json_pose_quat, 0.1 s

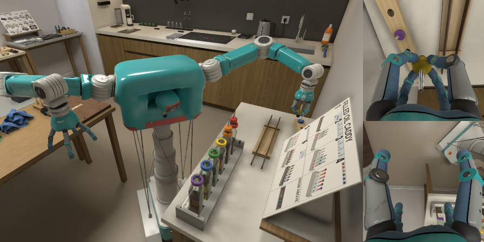R 331 -393 1140, 0 0 -100, 0 100 0, 126, tips 0 -73 123, 72 0 123, 0 72 123, -72 0 123. L 310 659 1032, 0 0 -100, -11 -99 0, 26, tips 0 17 122, 20 0 122, 0 -23 122, -19 0 122. Base. Camera 1010 -206 1627, -78 25 -57, 32 95 -2
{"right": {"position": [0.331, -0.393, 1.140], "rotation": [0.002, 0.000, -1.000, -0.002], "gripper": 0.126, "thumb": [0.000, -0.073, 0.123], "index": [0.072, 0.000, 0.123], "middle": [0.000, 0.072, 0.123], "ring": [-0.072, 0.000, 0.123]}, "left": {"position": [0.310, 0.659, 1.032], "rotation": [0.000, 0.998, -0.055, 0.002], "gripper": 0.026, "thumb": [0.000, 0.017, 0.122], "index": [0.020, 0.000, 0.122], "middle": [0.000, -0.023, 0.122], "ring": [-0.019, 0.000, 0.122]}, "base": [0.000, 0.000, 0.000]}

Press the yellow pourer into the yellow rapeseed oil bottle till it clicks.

{"left": {"position": [0.326, 0.607, 1.052], "rotation": [0.002, 0.988, -0.155, -0.003], "gripper": 0.012, "thumb": [0.000, -0.006, 0.108], "index": [-0.012, 0.000, 0.100], "middle": [0.000, 0.009, 0.102], "ring": [0.012, 0.000, 0.101]}}
